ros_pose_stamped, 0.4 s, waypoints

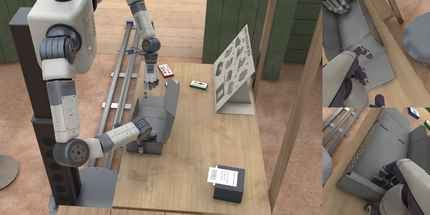R 328 -119 821, -2 -11 -99, 14 98 -12, 40, tips 15 19 124, 21 74 125, 4 75 125, -12 75 122, -28 77 109. L 317 273 853, -1 21 -98, -5 98 21, 46, tips 16 -19 107, 25 -118 110, 6 -44 75, -10 -40 66, -21 -39 59. Base. Camera 484 -1335 2134, -5 75 -66, 100 6 0
right_pose: {position: {x: 0.3281, y: -0.1189, z: 0.8205}, orientation: {x: -0.070, y: -0.996, z: 0.058, w: 0.006}}
right_gripper: {position: 0.0402}
right_thumb: {thumb_x: 0.0150, thumb_y: 0.0193, thumb_z: 0.1244}
right_index: {index_x: 0.0212, index_y: 0.0745, index_z: 0.1253}
right_middle: {middle_x: 0.0038, middle_y: 0.0745, middle_z: 0.1252}
right_ring: {ring_x: -0.0125, ring_y: 0.0751, ring_z: 0.1221}
right_little: {little_x: -0.0276, little_y: 0.0774, little_z: 0.1094}
left_pose: {position: {x: 0.3174, y: 0.2729, z: 0.8532}, orientation: {x: 0.023, y: -0.994, z: -0.105, w: 0.003}}
left_gripper: {position: 0.0461}
left_thumb: {thumb_x: 0.0164, thumb_y: -0.0194, thumb_z: 0.1066}
left_index: {index_x: 0.0251, index_y: -0.1175, index_z: 0.1098}
left_middle: {middle_x: 0.0062, middle_y: -0.0436, middle_z: 0.0745}
left_ring: {ring_x: -0.0098, ring_y: -0.0402, ring_z: 0.0658}
left_little: {little_x: -0.0212, little_y: -0.0387, little_z: 0.0594}
base: {forward: 0.0000, left: 0.0000, turn_left: 0.000}

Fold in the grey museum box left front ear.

right_pose: {position: {x: 0.3261, y: -0.1292, z: 0.8048}, orientation: {x: -0.070, y: -0.994, z: 0.081, w: 0.007}}
right_gripper: {position: 0.0406}
right_thumb: {thumb_x: 0.0151, thumb_y: 0.0187, thumb_z: 0.1244}
right_index: {index_x: 0.0201, index_y: 0.0764, index_z: 0.1263}
right_middle: {middle_x: 0.0039, middle_y: 0.0742, middle_z: 0.1254}
right_ring: {ring_x: -0.0125, ring_y: 0.0752, ring_z: 0.1216}
right_little: {little_x: -0.0276, little_y: 0.0779, little_z: 0.1093}
left_pose: {position: {x: 0.3017, y: 0.2752, z: 0.8379}, orientation: {x: 0.019, y: -0.994, z: -0.106, w: 0.005}}
left_gripper: {position: 0.0498}
left_thumb: {thumb_x: 0.0164, thumb_y: -0.0185, thumb_z: 0.1064}
left_index: {index_x: 0.0250, index_y: -0.1261, index_z: 0.1069}
left_middle: {middle_x: 0.0063, middle_y: -0.0436, middle_z: 0.0746}
left_ring: {ring_x: -0.0098, ring_y: -0.0403, ring_z: 0.0653}
left_little: {little_x: -0.0206, little_y: -0.0388, little_z: 0.0591}
base: {forward: 0.0000, left: 0.0001, turn_left: 0.000}
